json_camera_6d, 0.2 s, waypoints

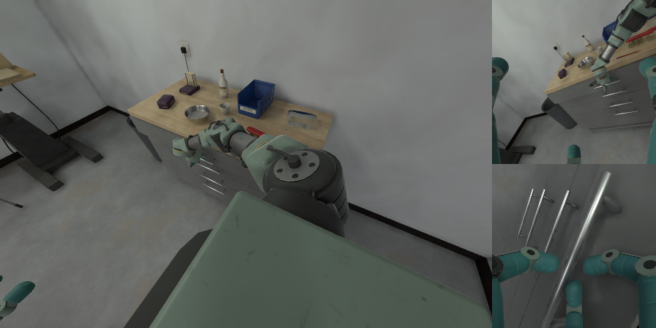R -269 -40 959, 2 14 99, 53 -84 10, 26, tips 0 -26 133, 16 9 133, -16 9 133. L -383 158 226, 15 -71 69, 99 16 -5, 142, tips 0 82 147, 71 -41 147, -71 -41 147. Camera 747, 0 -64 -77
{"right": {"position": [-0.269, -0.040, 0.959], "rotation": [-0.851, -0.517, 0.092, 0.525, -0.845, 0.103], "gripper": 0.026, "thumb": [0.000, -0.026, 0.133], "index": [0.016, 0.009, 0.133], "middle": [-0.016, 0.009, 0.133]}, "left": {"position": [-0.383, 0.158, 0.226], "rotation": [0.078, -0.687, -0.722, 0.985, 0.163, -0.049], "gripper": 0.142, "thumb": [0.000, 0.082, 0.147], "index": [0.071, -0.041, 0.147], "middle": [-0.071, -0.041, 0.147]}}

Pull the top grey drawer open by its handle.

{"right": {"position": [-0.267, -0.036, 0.977], "rotation": [-0.851, -0.518, 0.089, 0.525, -0.845, 0.103], "gripper": 0.015, "thumb": [0.000, -0.023, 0.133], "index": [0.011, 0.006, 0.133], "middle": [-0.011, 0.006, 0.133]}, "left": {"position": [-0.383, 0.158, 0.226], "rotation": [0.078, -0.686, -0.723, 0.985, 0.163, -0.048], "gripper": 0.142, "thumb": [0.000, 0.082, 0.147], "index": [0.071, -0.041, 0.147], "middle": [-0.071, -0.041, 0.147]}}
